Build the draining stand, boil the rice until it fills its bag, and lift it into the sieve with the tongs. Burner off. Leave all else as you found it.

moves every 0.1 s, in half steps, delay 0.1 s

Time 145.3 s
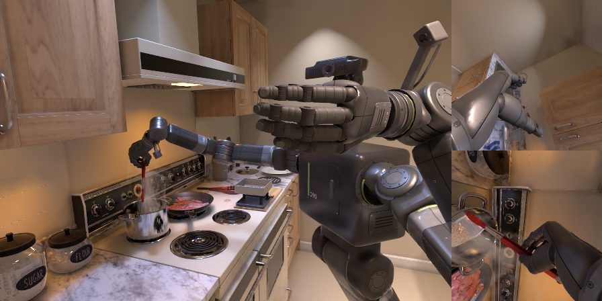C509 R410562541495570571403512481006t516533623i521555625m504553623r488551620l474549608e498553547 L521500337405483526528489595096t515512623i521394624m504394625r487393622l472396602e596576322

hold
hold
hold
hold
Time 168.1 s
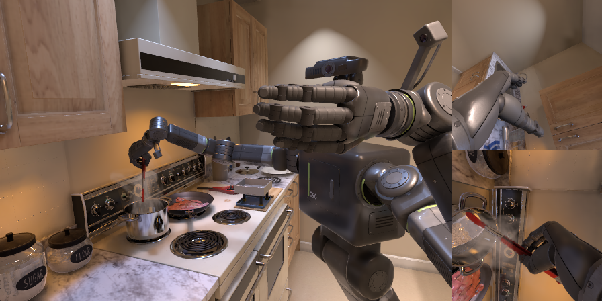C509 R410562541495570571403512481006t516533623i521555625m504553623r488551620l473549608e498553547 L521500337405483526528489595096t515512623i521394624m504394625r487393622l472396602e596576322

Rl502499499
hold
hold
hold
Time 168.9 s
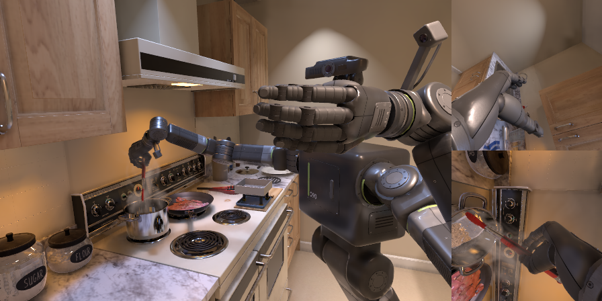C509 R410562541495570571403512481006t516533623i521555625m504553623r488551620l474549607e498553547 L521500337405483526528489595096t515512623i521394624m504394625r487393622l472396602e596576322

hold
hold
hold
hold
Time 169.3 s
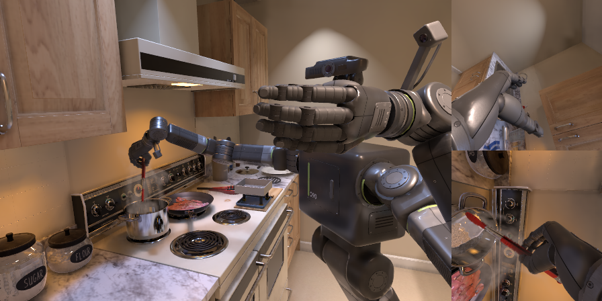C509 R410562541495570571403512481006t516533623i521555625m504553623r488551620l474549607e498553547 L521500337405483526528489595096t515512623i521394624m504394625r487393622l472396602e596576322

hold
hold
hold
hold
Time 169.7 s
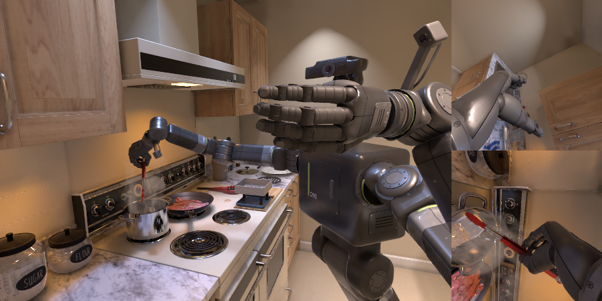C509 R410562541495570571403512481006t516533623i521555625m504553623r488551620l474549607e498553547 L521500337405483526528489595096t515512623i521394624m504394625r487393622l472396602e596576322

Rl500499500
hold
hold
hold
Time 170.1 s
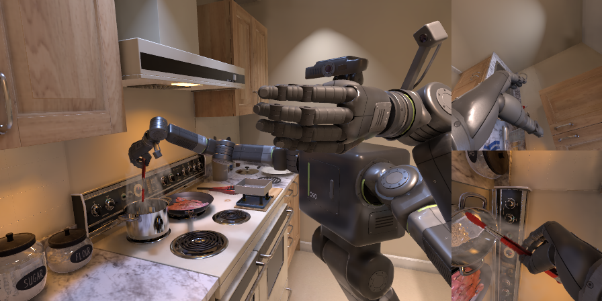C509 R410562541495570571403512481006t516533623i521555625m504553623r488551620l473549608e498553547 L521500337405483526528489595096t515512623i521394624m504394625r487393622l472396602e596576322

hold
hold
hold
hold
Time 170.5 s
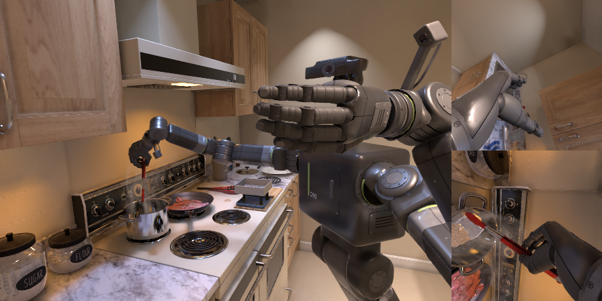C509 R410562541495570571403512481006t516533623i521555625m504553623r488551620l473549608e498553547 L521500337405483526528489595096t515512623i521394624m504394625r487393622l472396602e596576322

hold
hold
hold
hold
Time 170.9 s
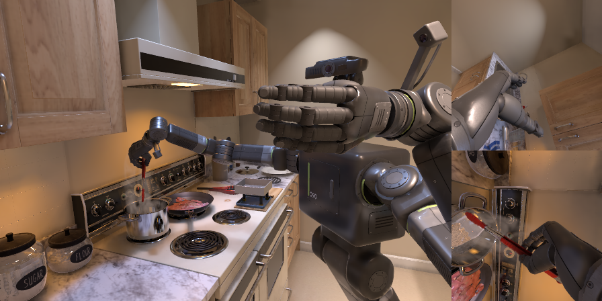C509 R410562541495570571403512481006t516533623i521555625m504553623r488551620l473549608e498553547 L521500337405483526528489595096t515512623i521394624m504394625r487393622l472396602e596576322

hold
hold
hold
hold
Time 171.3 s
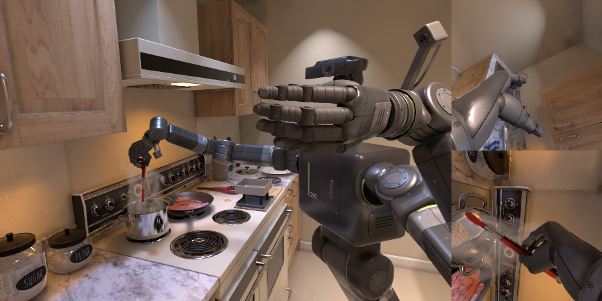C509 R410562541495570571403512481006t516533623i521555625m504553623r488551620l473549608e498553547 L521500337405483526528489595096t515512623i521394624m504394625r487393622l472396602e596576322

hold
hold
hold
hold
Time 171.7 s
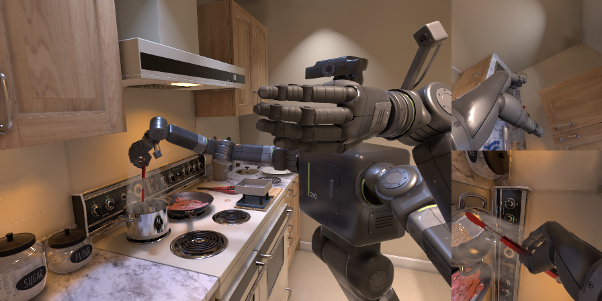C509 R410562541495570571403512481006t516533623i521555625m504553623r488551620l473549608e498553547 L521500337405483526528489595096t515512623i521394624m504394625r487393622l472396602e596576322

hold
hold
hold
hold
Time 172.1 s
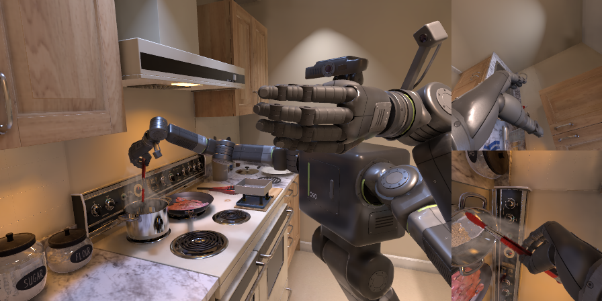C509 R410562541495570571403512481006t516533623i521555625m504553623r488551620l473549608e498553547 L521500337405483526528489595096t515512623i521394624m504394625r487393622l472396602e596576322

hold
hold
hold
hold
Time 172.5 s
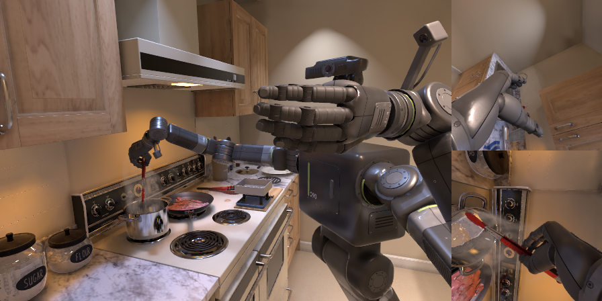C509 R410562541495570571403512481006t516533623i521555625m504553623r488551620l473549608e498553547 L521500337405483526528489595096t515512623i521394624m504394625r487393622l472396602e596576322

hold
hold
hold
hold
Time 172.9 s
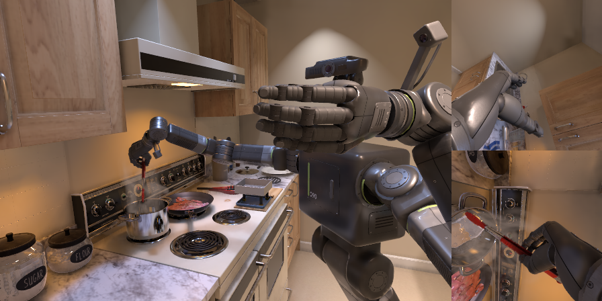C509 R410562541495570571403512481006t516533623i521555625m504553623r488551620l473549608e498553547 L521500337405483526528489595096t515512623i521394624m504394625r487393622l472396602e596576322

hold
hold
hold
hold
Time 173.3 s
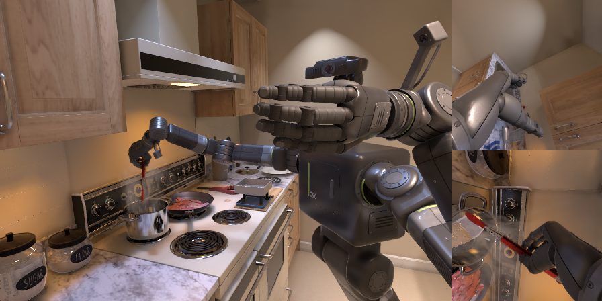C509 R410562541495570571403512481006t516533623i521555625m504553623r488551620l473549608e498553547 L521500337405483526528489595096t515512623i521394624m504394625r487393622l472396602e596576322

hold
hold
Rl501498499
hold
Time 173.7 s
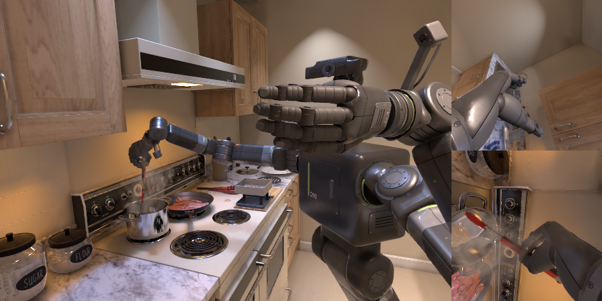C509 R410562541495570571403512481006t516533623i521555625m504553623r488551620l473549608e498553547 L521500337405483526528489595096t515512623i521394624m504394625r487393622l472396602e596576322

hold
hold
hold
hold
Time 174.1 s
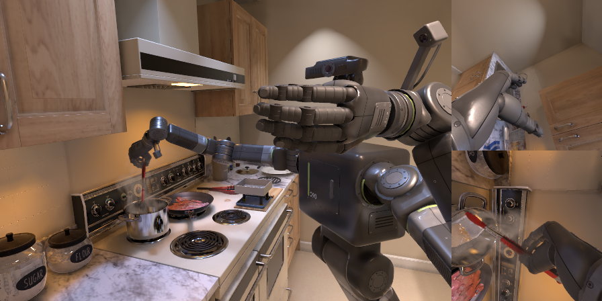C509 R410562541495570571403512481006t516533623i521555625m504553623r488551620l474549608e498553547 L521500337405483526528489595096t515512623i521394624m504394625r487393622l472396602e596576322

hold
hold
hold
hold
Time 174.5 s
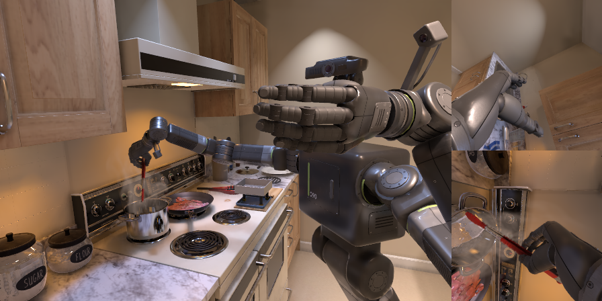C509 R410562541495570571403512481006t516533623i521555625m504553623r488551620l474549608e498553547 L521500337405483526528489595096t515512623i521394624m504394625r487393622l472396602e596576322

hold
hold
hold
hold
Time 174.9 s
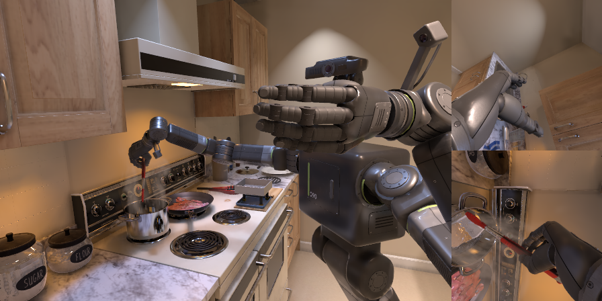C509 R410562541495570571403512481006t516533623i521555625m504553623r488551620l474549608e498553547 L521500337405483526528489595096t515512623i521394624m504394625r487393622l472396602e596576322

hold
hold
hold
hold
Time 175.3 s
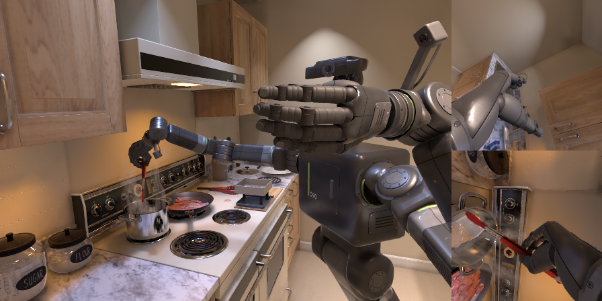C509 R410562541495570571403512481006t516533623i521555625m504553623r488551620l474549608e498553547 L521500337405483526528489595096t515512623i521394624m504394625r487393622l472396602e596576322

hold
hold
hold
hold
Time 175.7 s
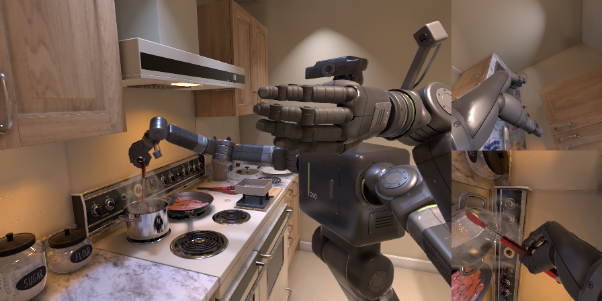C509 R410562541495570571403512481006t516533623i521555625m504553623r488551620l474549608e498553547 L521500337405483526528489595096t515512623i521394624m504394625r487393622l472396602e596576322

hold
hold
hold
hold
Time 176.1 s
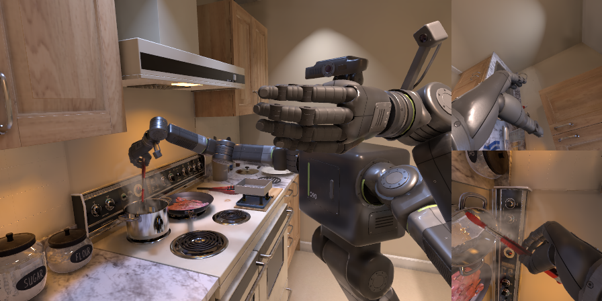C509 R410562541495570571403512481006t516533623i521555625m504553623r488551620l474549608e498553547 L521500337405483526528489595096t515512623i521394624m504394625r487393622l472396602e596576322

hold
hold
hold
hold
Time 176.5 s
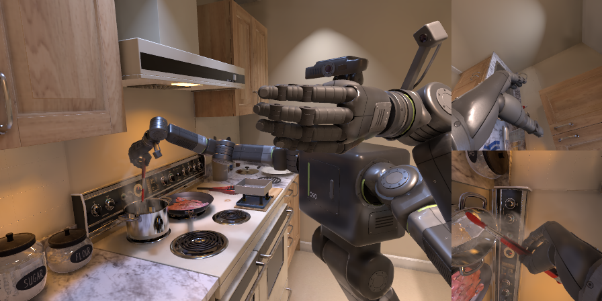C509 R410562541495570571403512481006t516533623i521555625m504553623r488551620l474549608e498553547 L521500337405483526528489595096t515512623i521394624m504394625r487393622l472396602e596576322

hold
hold
hold
hold
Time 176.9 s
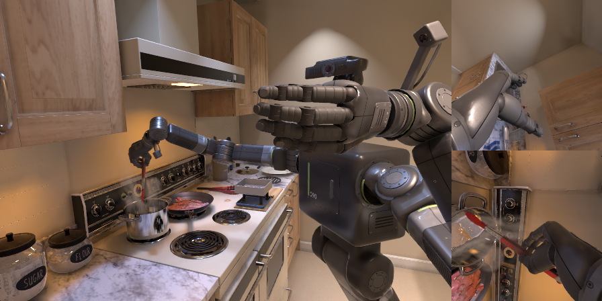C509 R410562541495570571403512481006t516533623i521555625m504553623r488551620l474549608e498553547 L521500337405483526528489595096t515512623i521394624m504394625r487393622l472396602e596576322

hold
hold
hold
hold
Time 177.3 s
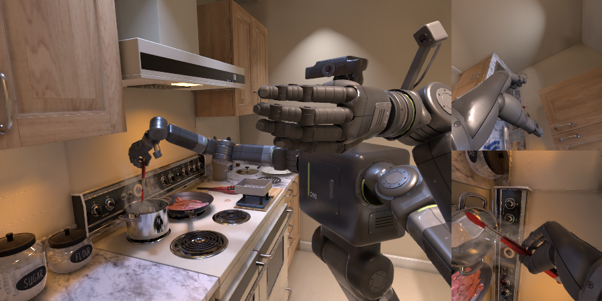C509 R410562541495570571403512481006t516533623i521555625m504553623r488551620l474549608e498553547 L521500337405483526528489595096t515512623i521394624m504394625r487393622l472396602e596576322

hold
hold
hold
hold
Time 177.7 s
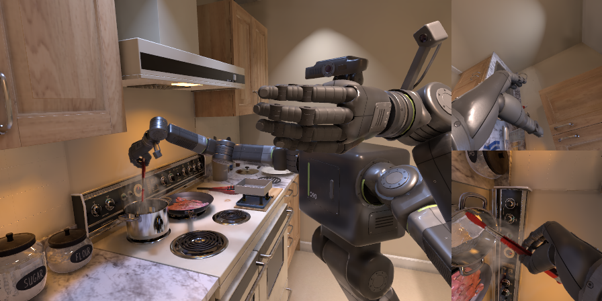C509 R410562541495570571403512481006t516533623i521555625m504553623r488551620l474549608e498553547 L521500337405483526528489595096t515512623i521394624m504394625r487393622l472396602e596576322

hold
hold
hold
hold
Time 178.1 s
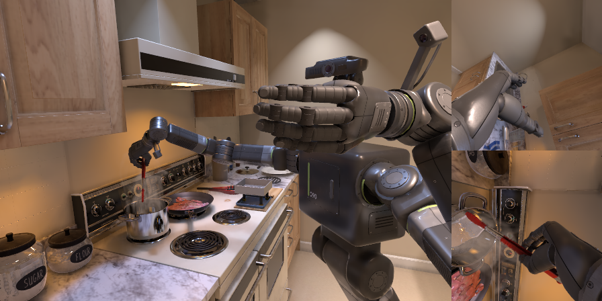C509 R410562541495570571403512481006t516533623i521555625m504553623r488551620l474549608e498553547 L521500337405483526528489595096t515512623i521394624m504394625r487393622l472396602e596576322

hold
hold
hold
hold
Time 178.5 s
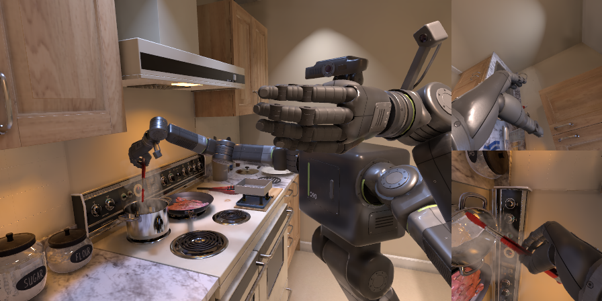C509 R410562541495570571403512481006t516533623i521555625m504553623r488551620l474549608e498553547 L521500337405483526528489595096t515512623i521394624m504394625r487393622l472396602e596576322

hold
hold
hold
hold
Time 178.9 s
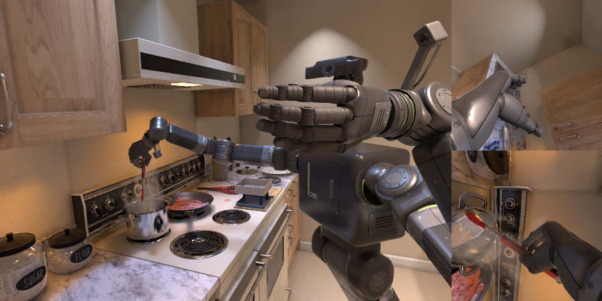C509 R410562541495570571403512481006t516533623i521555625m504553623r488551620l474549608e498553547 L521500337405483526528489595096t515512623i521394624m504394625r487393622l472396602e596576322

hold
hold
hold
hold
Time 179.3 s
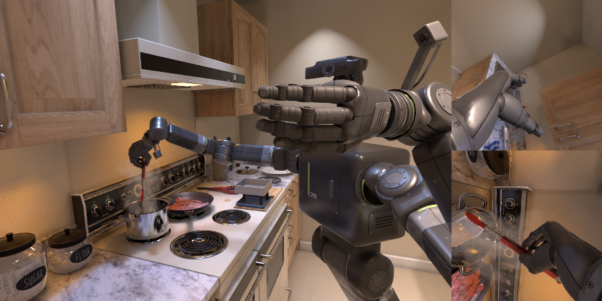C509 R410562541495570571403512481006t516533623i521555625m504553623r488551620l474549608e498553547 L521500337405483526528489595096t515512623i521394624m504394625r487393622l472396602e596576322

hold
hold
hold
hold
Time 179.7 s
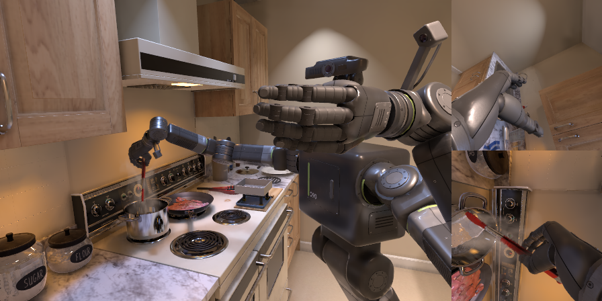C509 R410562541495570571403512481006t516533623i521555625m504553623r488551620l474549608e498553547 L521500337405483526528489595096t515512623i521394624m504394625r487393622l472396602e596576322

hold
hold
hold
hold
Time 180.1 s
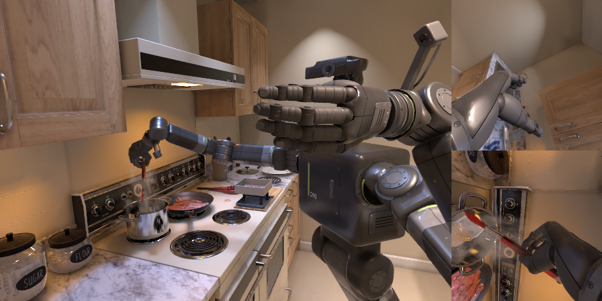C509 R410562541495570571403512481006t516533623i521555625m504553623r488551620l474549608e498553547 L521500337405483526528489595096t515512623i521394624m504394625r487393622l472396602e596576322

hold
hold
hold
hold
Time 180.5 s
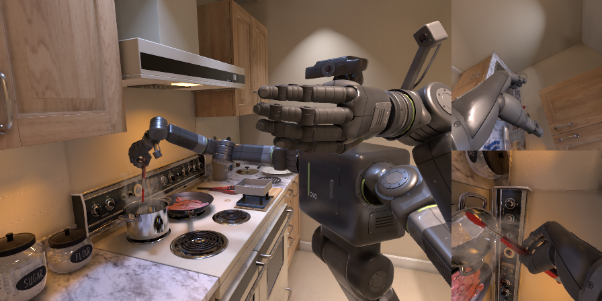C509 R410562541495570571403512481006t516533623i521555625m504553623r488551620l474549608e498553547 L521500337405483526528489595096t515512623i521394624m504394625r487393622l472396602e596576322

hold
hold
hold
hold
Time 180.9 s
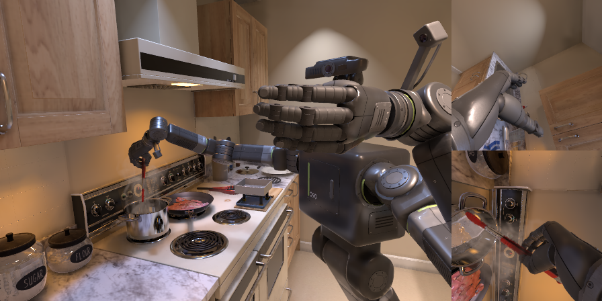C509 R410562541495570571403512481006t516533623i521555625m504553623r488551620l474549608e498553547 L521500337405483526528489595096t515512623i521394624m504394625r487393622l472396602e596576322

hold
hold
hold
hold
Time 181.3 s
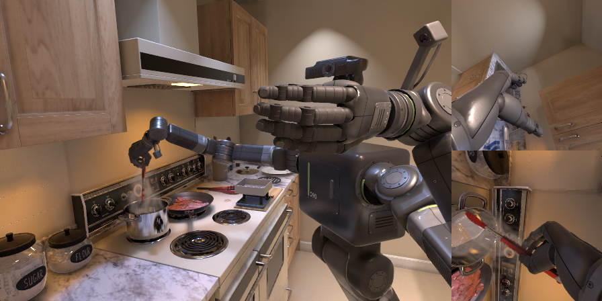C509 R410562541495570571403512481006t516533623i521555625m504553623r488551620l474549608e498553547 L521500337405483526528489595096t515512623i521394624m504394625r487393622l472396602e596576322

hold
hold
hold
hold
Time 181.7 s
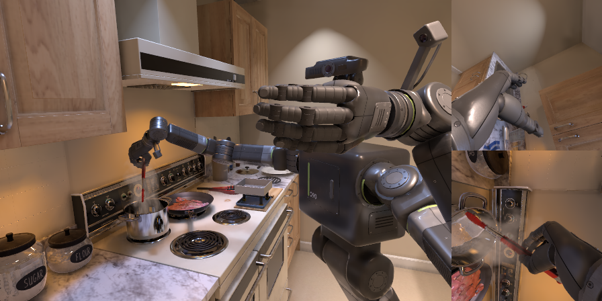C509 R410562541495570571403512481006t516533623i521555625m504553623r488551620l474549608e498553547 L521500337405483526528489595096t515512623i521394624m504394625r487393622l472396602e596576322

hold
hold
hold
hold
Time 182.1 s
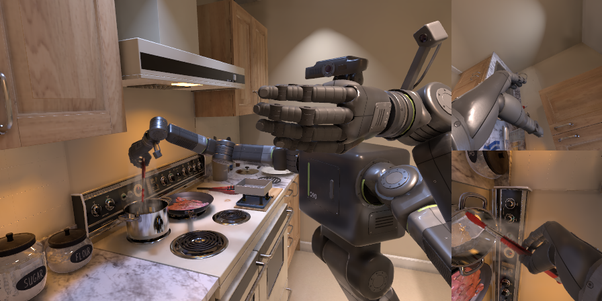C509 R410562541495570571403512481006t516533623i521555625m504553623r488551620l474549608e498553547 L521500337405483526528489595096t515512623i521394624m504394625r487393622l472396602e596576322

hold
hold
hold
hold
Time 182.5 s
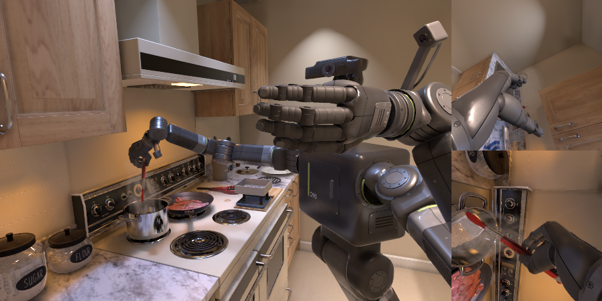C509 R410562541495570571403512481006t516533623i521555625m504553623r488551620l474549608e498553547 L521500337405483526528489595096t515512623i521394624m504394625r487393622l472396602e596576322

hold
hold
hold
hold
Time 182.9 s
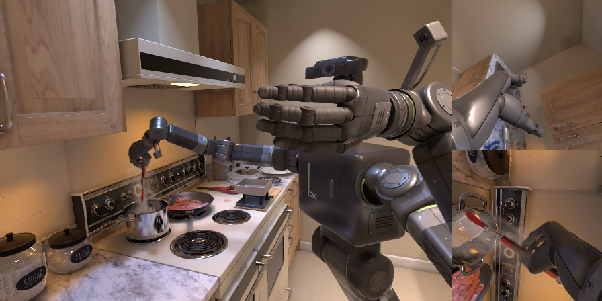C509 R410562541495570571403512481006t516533623i521555625m504553623r488551620l474549608e498553547 L521500337405483526528489595096t515512623i521394624m504394625r487393622l472396602e596576322

hold
hold
hold
hold
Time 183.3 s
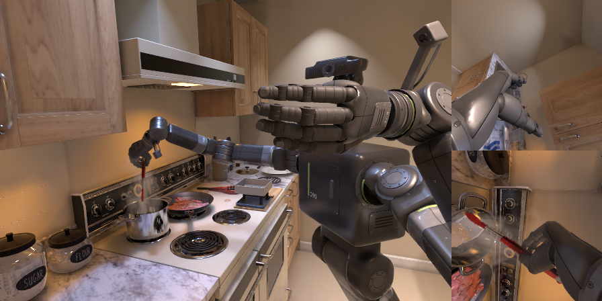C509 R410562541495570571403512481006t516533623i521555625m504553623r488551620l474549608e498553547 L521500337405483526528489595096t515512623i521394624m504394625r487393622l472396602e596576322

hold
hold
hold
hold
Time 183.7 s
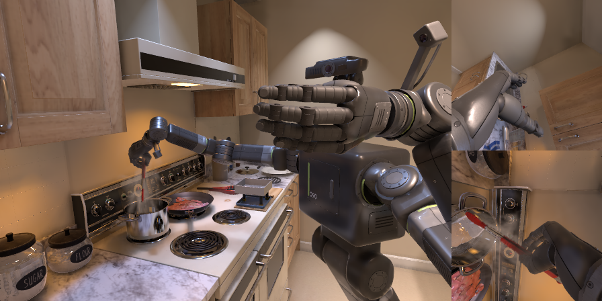C509 R410562541495570571403512481006t516533623i521555625m504553623r488551620l474549608e498553547 L521500337405483526528489595096t515512623i521394624m504394625r487393622l472396602e596576322

hold
hold
hold
hold
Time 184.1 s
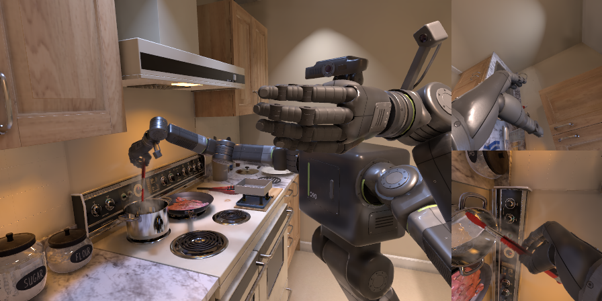C509 R410562541495570571403512481006t516533623i521555625m504553623r488551620l474549608e498553547 L521500337405483526528489595096t515512623i521394624m504394625r487393622l472396602e596576322

hold
hold
hold
hold
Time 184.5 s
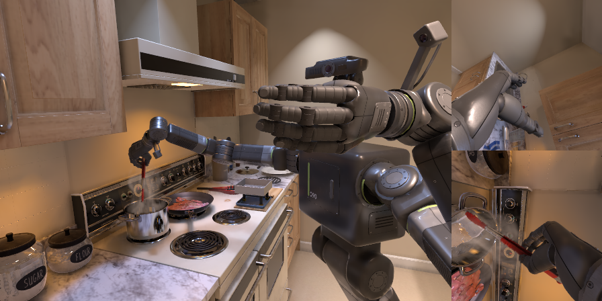C509 R410562541495570571403512481006t516533623i521555625m504553623r488551620l474549608e498553547 L521500337405483526528489595096t515512623i521394624m504394625r487393622l472396602e596576322

hold
hold
hold
hold
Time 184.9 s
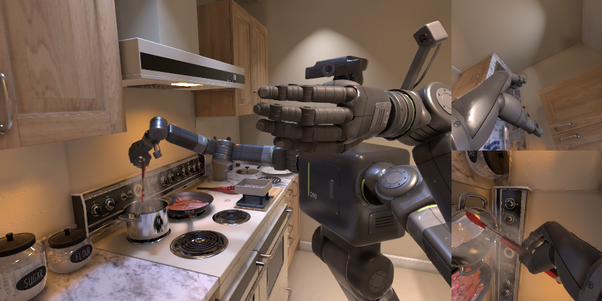C509 R410562541495570571403512481006t516533623i521555625m504553623r488551620l474549608e498553547 L521500337405483526528489595096t515512623i521394624m504394625r487393622l472396602e596576322

hold
hold
hold
hold
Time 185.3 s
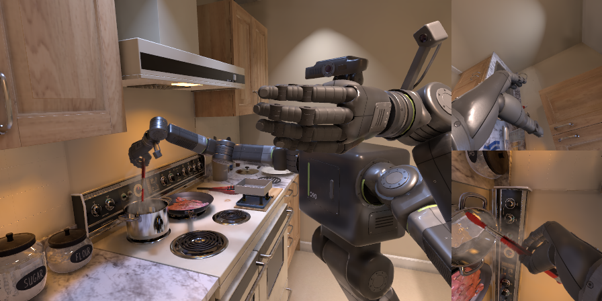C509 R410562541495570571403512481006t516533623i521555625m504553623r488551620l474549608e498553547 L521500337405483526528489595096t515512623i521394624m504394625r487393622l472396602e596576322

hold
hold
hold
hold
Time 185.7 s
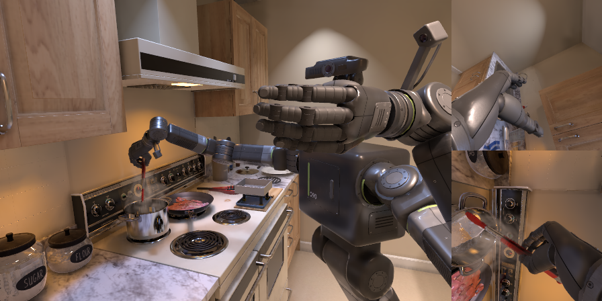C509 R410562541495570571403512481006t516533623i521555625m504553623r488551620l474549608e498553547 L521500337405483526528489595096t515512623i521394624m504394625r487393622l472396602e596576322

hold
hold
hold
hold
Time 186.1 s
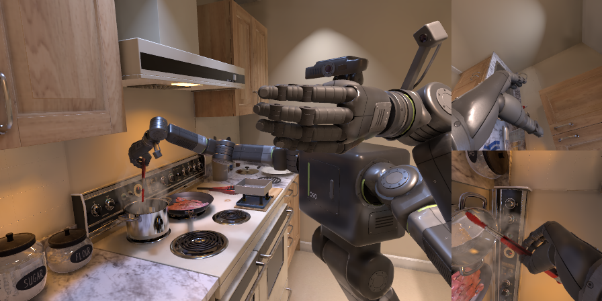C509 R410562541495570571403512481006t516533623i521555625m504553623r488551620l474549608e498553547 L521500337405483526528489595096t515512623i521394624m504394625r487393622l472396602e596576322

hold
hold
hold
hold
